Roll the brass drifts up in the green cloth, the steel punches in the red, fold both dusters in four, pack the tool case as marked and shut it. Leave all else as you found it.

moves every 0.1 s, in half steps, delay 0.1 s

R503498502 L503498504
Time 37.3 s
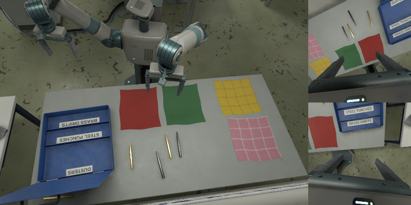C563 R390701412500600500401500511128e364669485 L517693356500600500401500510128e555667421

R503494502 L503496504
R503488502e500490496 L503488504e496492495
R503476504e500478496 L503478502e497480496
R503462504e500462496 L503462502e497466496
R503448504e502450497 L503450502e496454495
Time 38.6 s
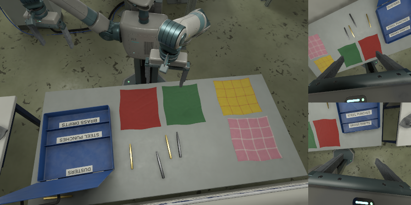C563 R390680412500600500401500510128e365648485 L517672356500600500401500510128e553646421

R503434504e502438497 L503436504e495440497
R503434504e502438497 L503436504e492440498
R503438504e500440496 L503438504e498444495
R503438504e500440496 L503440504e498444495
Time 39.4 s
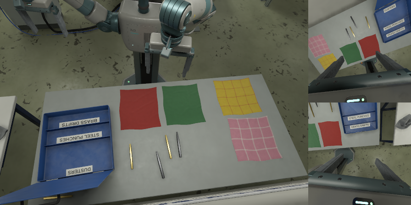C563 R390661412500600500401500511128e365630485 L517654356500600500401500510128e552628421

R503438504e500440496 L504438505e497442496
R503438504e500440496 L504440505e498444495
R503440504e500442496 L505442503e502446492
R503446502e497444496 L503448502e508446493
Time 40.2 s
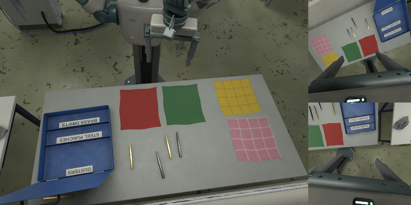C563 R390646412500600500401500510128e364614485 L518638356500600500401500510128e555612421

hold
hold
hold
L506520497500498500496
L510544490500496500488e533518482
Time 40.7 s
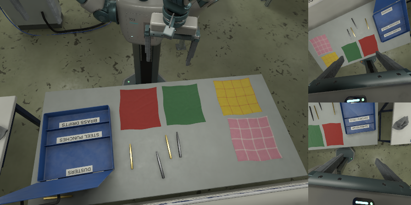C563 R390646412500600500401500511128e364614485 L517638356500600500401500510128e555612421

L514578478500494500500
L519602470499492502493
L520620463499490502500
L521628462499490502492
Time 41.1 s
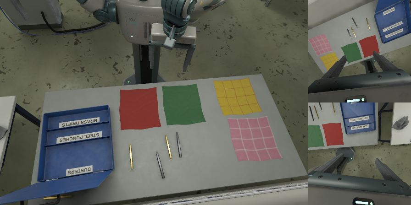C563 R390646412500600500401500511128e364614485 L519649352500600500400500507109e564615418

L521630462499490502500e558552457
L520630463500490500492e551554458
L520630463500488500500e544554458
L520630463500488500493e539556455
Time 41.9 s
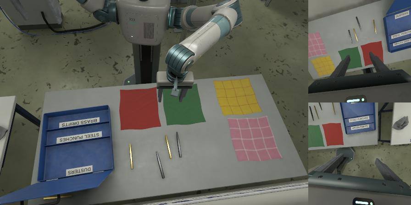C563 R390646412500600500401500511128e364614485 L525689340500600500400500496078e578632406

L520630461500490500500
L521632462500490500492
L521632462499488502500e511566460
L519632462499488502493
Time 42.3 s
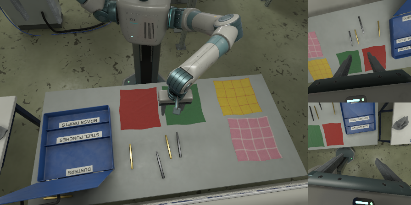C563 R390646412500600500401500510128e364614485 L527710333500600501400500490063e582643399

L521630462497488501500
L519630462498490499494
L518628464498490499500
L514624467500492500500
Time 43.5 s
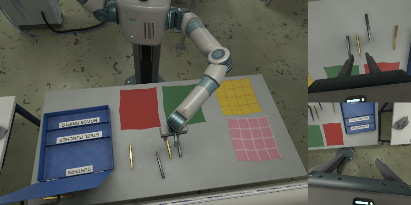C563 R390646412500600500401500511128e364614486 L531764320500600500402500481047e581675386

L500542496
hold
hold
hold
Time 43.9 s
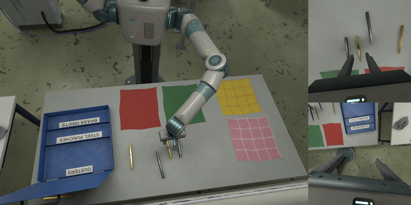C563 R390646412500600500401500510128e364614486 L531771319500600500402500481047e580678385

hold
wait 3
L503496504
hold
hold
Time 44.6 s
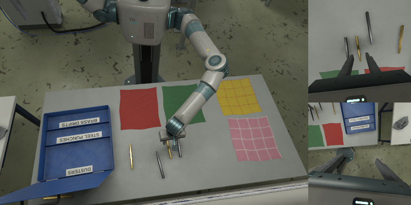C563 R390646412500600500401500511128e364614486 L531771319500600500402500481047e580678385

hold
L503526502500500500495
L504556500500500500492e490536492
L506582501e488552489
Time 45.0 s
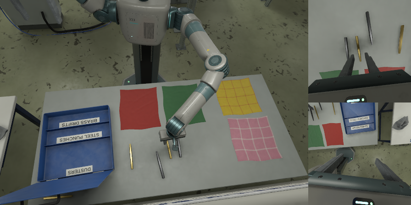C563 R390646412500600500401500511128e364614486 L532774319500600500402500481039e580680384

L505592498500502500497e482556488
L507594499e484560489
L507590499e484558491
L504566500
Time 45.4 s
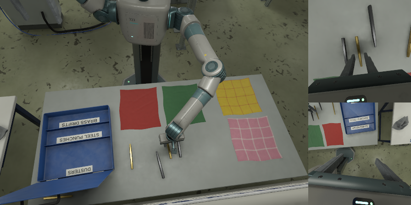C563 R390646412500600500401500510128e364614486 L532788318500600501402500482036e578688383

hold
L502514501
hold
hold
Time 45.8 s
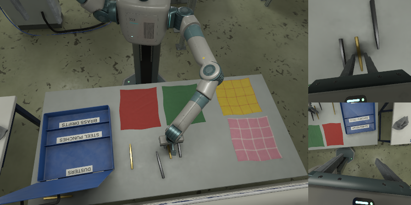C563 R390646412500600500401500510128e364614486 L533793318500600500402500482036e577691382

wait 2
L501500503
L501502503
L501504503
L502506501
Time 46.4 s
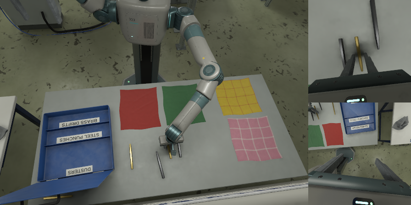C563 R390646412500600500401500511128e364614486 L533794318500600500402500482036e577691382

L502506501
L502506501
L501506503
L501506503
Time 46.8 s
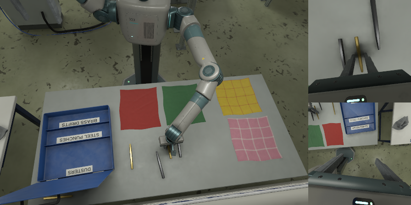C563 R390646412500600500401500511128e364614486 L533795318500600500402500482036e577692382

L501506503
L501506503
L502508501
L501498503
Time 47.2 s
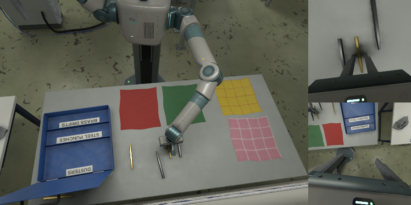C563 R390646412500600500401500510128e364614486 L533795318500600500402500482036e577693382

hold
hold
hold
hold
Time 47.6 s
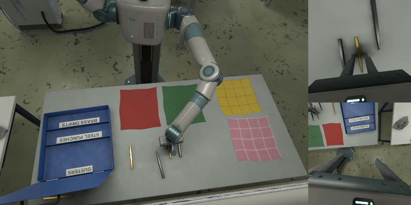C563 R390646412500600500401500511128e364614485 L533795318500600500402500482036e577693382

hold
L503496502500500500494
L504494500
L504492500500500500494
hold
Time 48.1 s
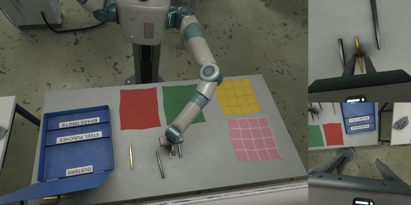C563 R390646412500600500401500511128e364614486 L533795318500600500402500482025e577693382

L502496501499500502494
hold
L501498503500500500494
hold
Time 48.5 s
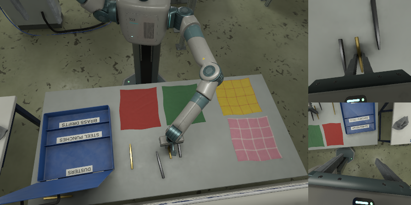C563 R390646412500600500401500511128e364614486 L533795318499600500402499482014e578692382

L501498503500500500495
hold
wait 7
L501482503
L501466503
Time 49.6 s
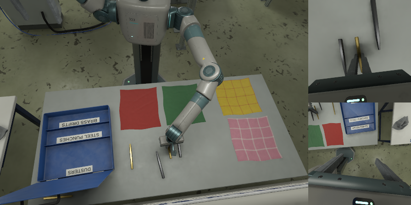C563 R390646412500600500401500511128e364614486 L533795318500600500402500482013e578692382

L501440503
L502422505
L505416516500504500500e516450509
L509418528500510500500e526444515
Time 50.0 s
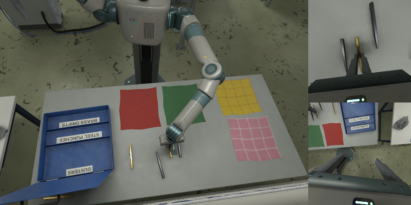C563 R390646412500600500401500511128e364614486 L533787318500600500402500482013e580687383

L514438549500524500500
L521460565500534500500
L524478580500544500500
L526488588500548500500
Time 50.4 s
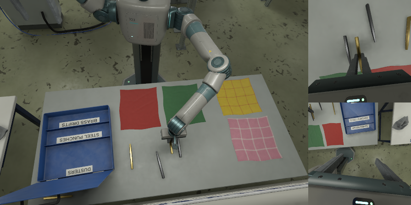C563 R390646412500600500401500511128e364614486 L535778325500600499400500494013e588679387

L526494593500548500500e565482532
L528496594500548500500e562484532
L528496594503548499500e558486532
L527496595503550499500e557486534
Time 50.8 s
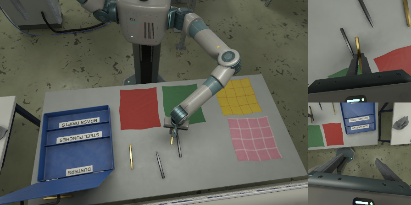C563 R390646412500600500401500511128e364614486 L539777338500600499402500519013e599676393

L527496595503550499500
L527498595500550500500
L527498595500550500500e565516539
L527498595500548500500e566520542
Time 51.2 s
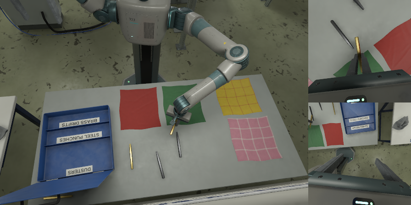C563 R390646412500600500401500511128e364614485 L543777352500600499410500544013e608675398

L527498595502548501500
L528498594502548501500
L526496593500550500500
L526496593500550500500
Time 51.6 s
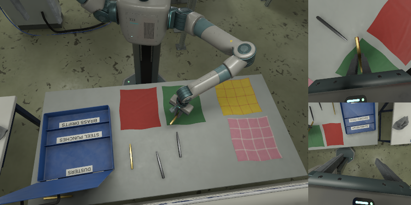C563 R390646412500600500401500511128e364614485 L547777366499600499424500565013e618677405

L527496595501550498500
L527496595501548498500e544502541
L527498595501548498500e544504541
L525498594500548500500e546516544
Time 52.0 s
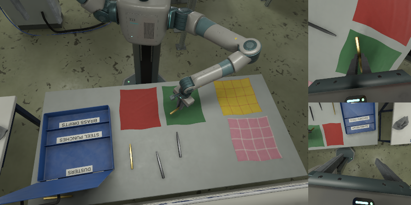C563 R390646412500600500401500510128e364614485 L551777380500600499444501583013e625678412

L527498595502550501500e552530550
L528498594502550501500
L527500591500550500500
L525504587500548500500
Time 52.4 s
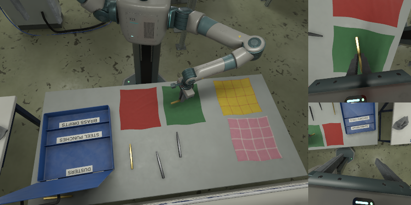C563 R390646412500600500401500510128e364614485 L556777394499600499467500594013e633682420

L520518575500540500500
L514536561501530498500
L510554540
L504564521e503550495
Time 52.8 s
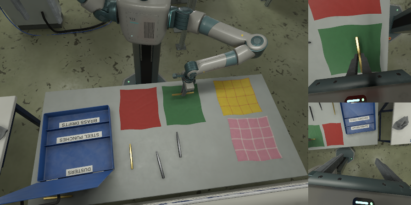C563 R390646412500600500401500511128e364614485 L559780405500600499487501599013e637686424

L501564510502504501500
L500558504
L501546503
L501534503
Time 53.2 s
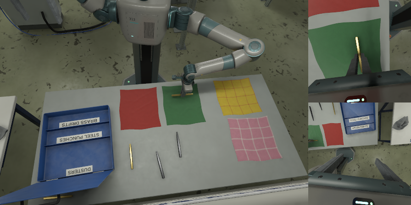C563 R390646412500600500401500511128e364614485 L559790406500600500490500599013e637693423

L501522503
L499514502
hold
hold
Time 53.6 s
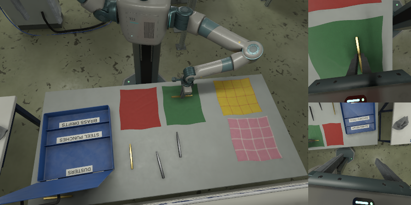C563 R390646412500600500401500510128e364614485 L559794406500600500490500599013e637695422

hold
L499498502498500499500
hold
hold
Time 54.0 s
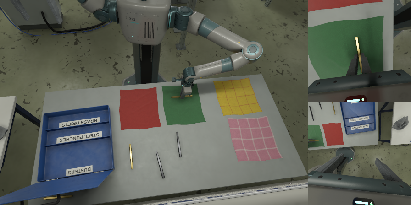C563 R390646412500600500401500511128e364614485 L559794406500600500490500599013e636695422

hold
L501498503500500500517
hold
hold
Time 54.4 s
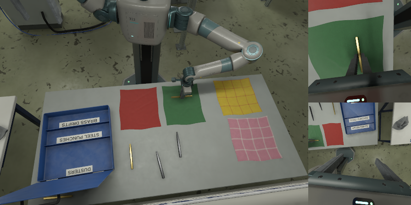C563 R390646412500600500401500511128e364614485 L559794406500600500490500599030e636695422

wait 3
L499496502
L499482502
L499464502
L499440502
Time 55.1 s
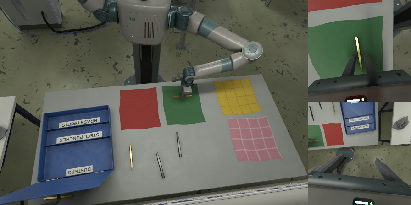C563 R390646412500600500401500511128e364614485 L559793406500600500490500599030e637694422

L498422499
L490416490499494502500
L479418479499488502500
L479442479499488502500
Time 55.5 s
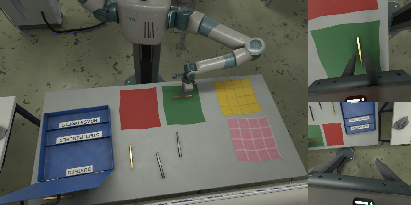C563 R390646412500600500401500511128e364614485 L558781405499600499487501599030e638689424

hold
L494486494
hold
hold
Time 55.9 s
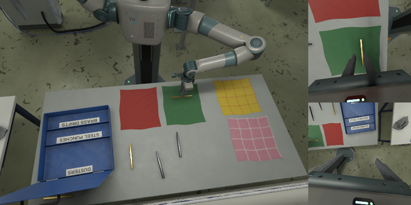C563 R390646412500600500401500511128e364614485 L556777403499600499484501599030e637687423

hold
L473496474496486503500e477486471
L449494444494470503500
L425494417493458505500
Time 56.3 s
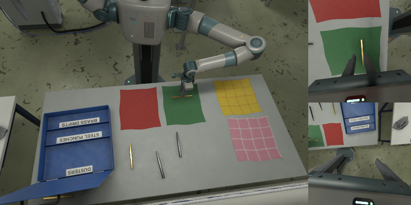C563 R390646412500600500401500511128e364614485 L554777400498600498479502598030e634686420

L414494404492452507503
L410494402492452507500
L410492402491450509500
L412492403491450509500e416494428
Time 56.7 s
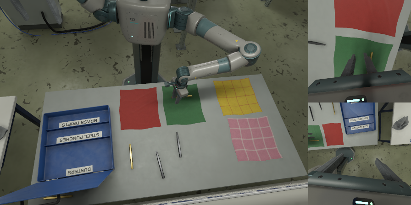C563 R390646412500600500401500511128e364614485 L541776385496600494455504589033e623685408

L413492401489450508500
L413494401489450508500
L413494401489450508500
L413494401491450509500
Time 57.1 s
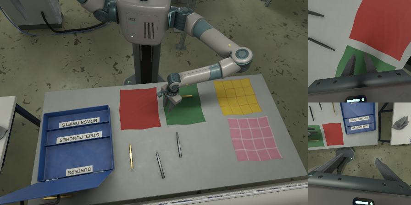C563 R390646412500600500401500510128e364614485 L528775370495599488433506574033e610684398

L413494401491450509500e409506445
L413494401491452509500e407504448
L413492401489452508503e399500451
L415494402489452508500
